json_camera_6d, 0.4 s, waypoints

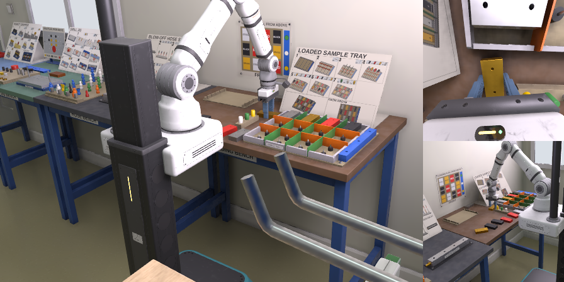R 250 -119 1900, 6 92 39, -54 36 -76, 42. Base. Camera 673, -6 -92 -40
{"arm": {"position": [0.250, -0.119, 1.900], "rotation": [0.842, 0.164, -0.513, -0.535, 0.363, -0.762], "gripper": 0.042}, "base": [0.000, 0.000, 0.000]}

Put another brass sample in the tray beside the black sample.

{"arm": {"position": [0.251, -0.142, 1.883], "rotation": [0.852, 0.158, -0.500, -0.521, 0.364, -0.772], "gripper": 0.032}, "base": [0.000, 0.000, 0.000]}
